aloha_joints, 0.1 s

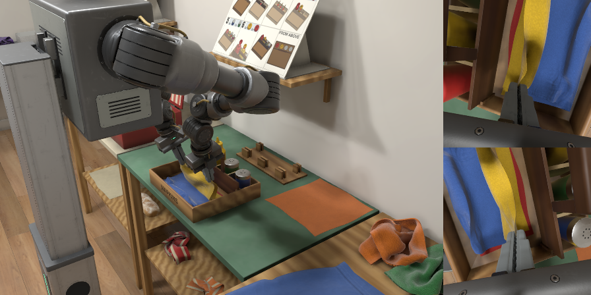R joints 66 -8 -116 88 -57 -39 91, 388 80 99, 25 17 -95, 97 0 26, 2. L joints 58 48 -114 115 -29 -47 -139, 382 262 85, 30 -12 -94, -95 0 -31, 3. Torso joints 921. Base. Camera -251 -1052 842, 47 77 -44, 85 -53 -3
[1.015, 0.842, -1.983, 2.000, -0.504, -0.818, -2.422, 0.02, 1.144, -0.144, -2.017, 1.543, -0.999, -0.682, 1.584, 0.02, 0.921, 0.000, 0.000, 0.000]

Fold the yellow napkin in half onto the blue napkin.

[0.986, 0.850, -1.992, 2.005, -0.444, -0.842, -2.469, 0.04, 1.126, -0.151, -2.040, 1.556, -0.988, -0.730, 1.599, 0.02, 0.920, 0.000, 0.000, 0.001]
